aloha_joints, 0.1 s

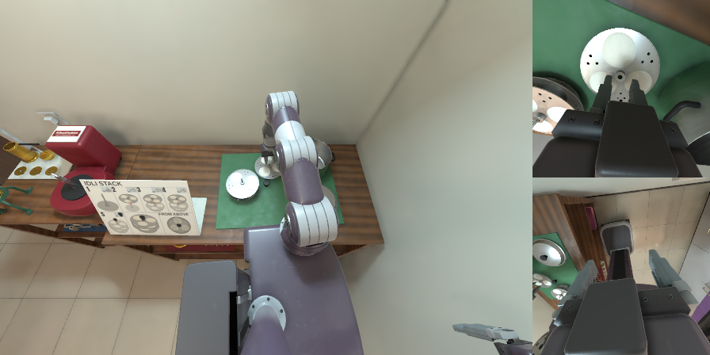R joints -18 -5 15 115 0 54 18, 336 -95 434, 0 0 -100, 0 -100 0, 94. L joints 95 74 -1 84 0 23 -1, 17 643 75, 0 1 -100, 100 8 0, 33. Torso joints 857. Base. Head 85 60. Camera -54 69 915, 4 49 -87, 100 -9 0
[1.666, 1.298, -0.017, 1.459, 0.006, 0.394, -0.017, 0.35, -0.322, -0.080, 0.268, 2.008, 0.001, 0.946, 0.321, 1.00, 0.857, 0.000, 0.000, 0.000, 1.482, 1.055]

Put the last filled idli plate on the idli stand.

[1.669, 1.320, -0.014, 1.441, 0.007, 0.388, -0.020, 0.35, -0.322, -0.080, 0.268, 2.008, 0.001, 0.946, 0.321, 1.00, 0.857, 0.000, 0.000, 0.000, 1.482, 1.055]
